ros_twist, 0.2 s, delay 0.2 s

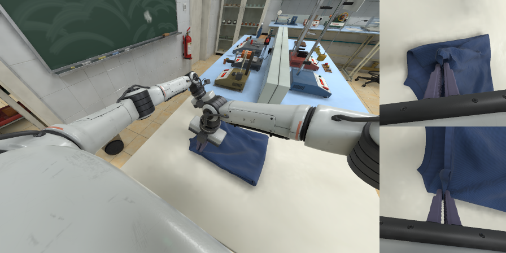R 445 178 852, 7 17 -98, -1 -99 -17, 6. L 652 188 853, 10 -59 -80, -5 -81 59, 7. Base. Head 32 46. Camera 138 42 1334, 59 37 -72, 53 -85 0

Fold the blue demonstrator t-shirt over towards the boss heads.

right_twist: {linear: {x: 0.000, y: 0.000, z: 0.000}, angular: {x: 0.00, y: 0.00, z: 0.00}}
right_gripper: {position: 0.007}
left_twist: {linear: {x: 0.000, y: 0.004, z: -0.005}, angular: {x: 0.00, y: 0.00, z: 0.00}}
left_gripper: {position: 0.008}
cmd_vel: {linear: {x: 0.000, y: 0.000}, angular: {z: 0.00}}
head: {pan: 0.00, tilt: 0.00}
